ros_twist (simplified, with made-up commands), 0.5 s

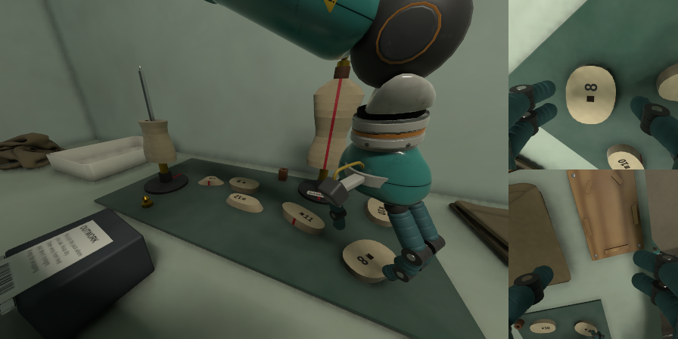R 359 -398 1091, 0 0 -100, -100 8 0, 72, tips 0 -46 146, 12 44 146, -12 44 146. L 423 0 864, 12 -11 -99, 58 81 -2, 67, tips 0 43 145, 12 -42 147, -12 -41 147. Base. Head 30 24. Camera 188 46 1054, 79 46 -40, 50 -87 0

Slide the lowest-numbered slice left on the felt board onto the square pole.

right_twist: {linear: {x: 0.000, y: 0.000, z: 0.000}, angular: {x: 0.00, y: 0.00, z: 0.00}}
right_gripper: {position: 0.073}
right_thumb: {thumb_x: 0.000, thumb_y: 0.000, thumb_z: 0.000}
right_index: {index_x: 0.000, index_y: 0.000, index_z: 0.000}
right_middle: {middle_x: 0.000, middle_y: 0.000, middle_z: 0.000}
left_twist: {linear: {x: 0.011, y: -0.017, z: -0.062}, angular: {x: 0.02, y: -0.03, z: 0.00}}
left_gripper: {position: 0.068}
left_thumb: {thumb_x: 0.000, thumb_y: 0.000, thumb_z: 0.000}
left_index: {index_x: 0.000, index_y: 0.000, index_z: 0.000}
left_middle: {middle_x: 0.000, middle_y: 0.000, middle_z: 0.000}
cmd_vel: {linear: {x: 0.000, y: 0.000}, angular: {z: 0.000}}
head: {pan: 0.00, tilt: 0.00}
